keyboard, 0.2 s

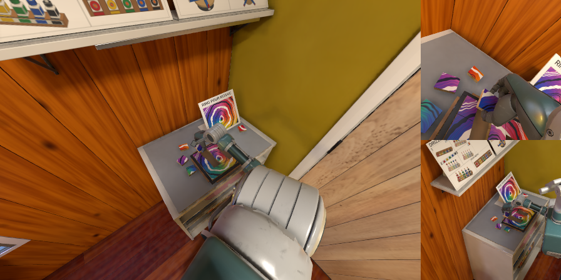R -59 626 490, -7 100 -1, -56 -3 83, 27, tips 15 17 124, 14 75 126, 6 44 63, -10 42 57, -22 41 51. Base. Head -53 49. Camera 1557, 0 76 65, 100 0 0

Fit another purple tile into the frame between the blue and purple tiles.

> d30 f4 s25 q2 j1 x15 middle 0 1 -1 ring 0 1 -1
